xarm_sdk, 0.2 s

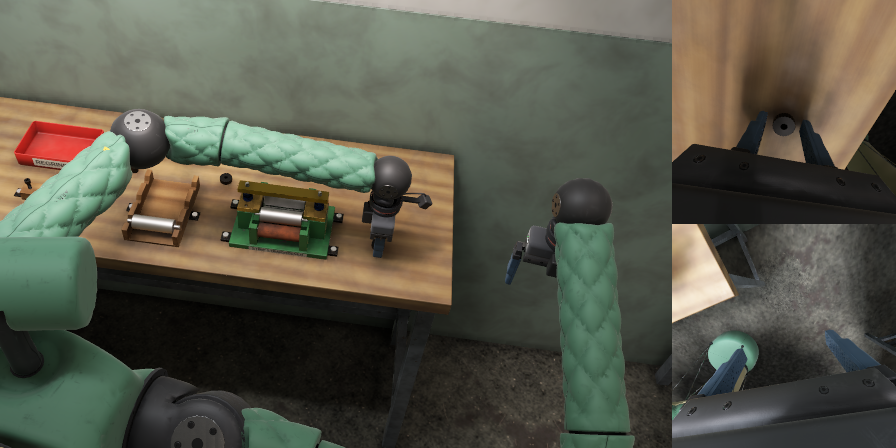R 510 -714 235, 0 0 -100, 0 -100 0, 110. L 696 -397 18, 0 0 -100, -99 -13 0, 46. Base. Camera -305 -482 1228, 64 12 -76, 25 -97 6
right.set_servo_cartesian([510.2, -714.3, 235.2, -180.0, 0.1, 0.0])
right.set_gripper_position(850)
left.set_servo_cartesian([695.5, -396.6, 18.2, 179.8, 0.0, -82.5])
left.set_gripper_position(358)
base.move(0.0, 0.0, 0.0)

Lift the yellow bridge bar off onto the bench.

right.set_servo_cartesian([510.2, -714.3, 235.2, -180.0, 0.2, 0.0])
left.set_servo_cartesian([695.1, -396.1, 33.3, 179.8, 0.0, -82.4])
